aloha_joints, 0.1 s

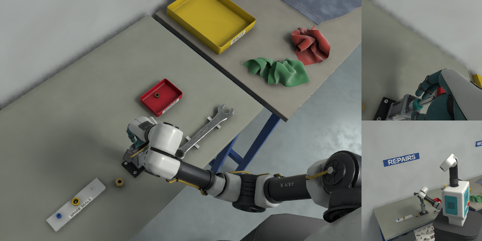R joints 19 8 102 -19 -94 41, 492 -347 152, 0 0 -100, 67 -74 0, 27, tips 14 26 124, 24 67 125, 6 67 125, -10 41 59, -22 41 53. Torso joints 423. Base. Camera 408 134 1157, -3 -50 -86, -99 -13 11
[0.337, 0.135, 1.772, -0.328, -1.640, 0.714, 0.28, 0.014, 0.026, 0.124, 0.024, 0.067, 0.125, 0.006, 0.067, 0.125, -0.010, 0.041, 0.059, -0.022, 0.041, 0.053, 0.423, 0.000, 0.000, 0.000]

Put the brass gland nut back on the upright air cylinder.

[0.340, 0.134, 1.770, -0.331, -1.642, 0.716, 0.29, 0.015, 0.026, 0.124, 0.024, 0.069, 0.125, 0.005, 0.068, 0.125, -0.010, 0.041, 0.064, -0.021, 0.040, 0.056, 0.423, 0.000, 0.000, 0.000]
